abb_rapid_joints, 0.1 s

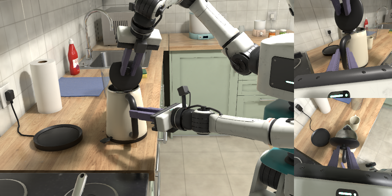R joints -18 139 26 97 -72 102 -41, 401 -466 276, -7 -54 -84, -90 39 -17, 23. L joints 81 -17 -99 67 -19 -3 -77, 415 -415 146, 14 -98 -15, -99 -14 -1, 23. Torso joints 370. Camera 1014 346 572, -60 -71 -36, -75 66 -4
T_ROB_R: MoveAbsJ [-17.8,138.9,25.9,97.2,-72.4,102.0,-41.0], vmax, fine, tool0;
T_ROB_R: g_MoveTo 23.1;
T_ROB_L: MoveAbsJ [80.5,-17.2,-98.9,67.0,-18.8,-3.4,-77.3], vmax, fine, tool0;
T_ROB_L: g_MoveTo 23.1;
Set_torso [370.2];

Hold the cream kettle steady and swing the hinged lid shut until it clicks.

T_ROB_R: g_MoveTo 17.1;
T_ROB_L: MoveAbsJ [80.4,-17.1,-98.8,66.9,-18.6,-3.4,-77.0], vmax, fine, tool0;
T_ROB_L: g_MoveTo 0.0;
